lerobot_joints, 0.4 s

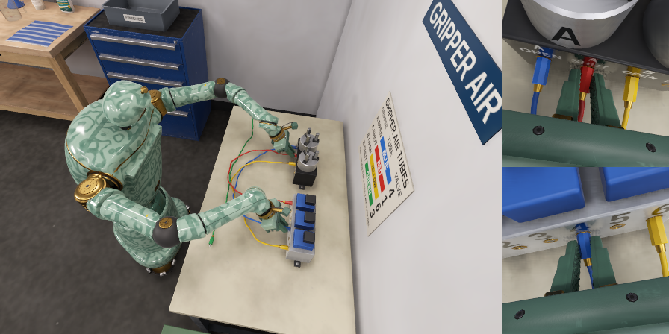R joints 114 22 -102 66 -127 70 31, 773 -155 58, 61 1 -80, 2 -100 0, 13. L joints 115 31 -102 72 -126 68 31, 766 221 60, 61 0 -79, 2 -100 1, 13. Torso joints 187. Base. Camera 685 -612 1004, -8 60 -80, 98 19 5
{"right_j1.pos": 114.4, "right_j2.pos": 21.8, "right_j3.pos": -101.8, "right_j4.pos": 65.8, "right_j5.pos": -126.6, "right_j6.pos": 69.6, "right_j7.pos": 31.4, "right_grip.pos": 12, "left_j1.pos": 115.0, "left_j2.pos": 31.3, "left_j3.pos": -102.0, "left_j4.pos": 71.7, "left_j5.pos": -126.3, "left_j6.pos": 67.8, "left_j7.pos": 30.8, "left_grip.pos": 12, "t1.pos": 186.7, "forward.pos": 0.0, "left.pos": 0.0, "turn_left.pos": 0.0}

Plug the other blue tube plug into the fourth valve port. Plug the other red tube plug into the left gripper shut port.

{"right_j1.pos": 114.5, "right_j2.pos": 21.8, "right_j3.pos": -101.9, "right_j4.pos": 66.0, "right_j5.pos": -126.5, "right_j6.pos": 69.9, "right_j7.pos": 31.3, "right_grip.pos": 28, "left_j1.pos": 115.1, "left_j2.pos": 31.2, "left_j3.pos": -102.1, "left_j4.pos": 71.5, "left_j5.pos": -125.8, "left_j6.pos": 68.3, "left_j7.pos": 30.3, "left_grip.pos": 33, "t1.pos": 186.6, "forward.pos": -0.4, "left.pos": 0.0, "turn_left.pos": 0.0}
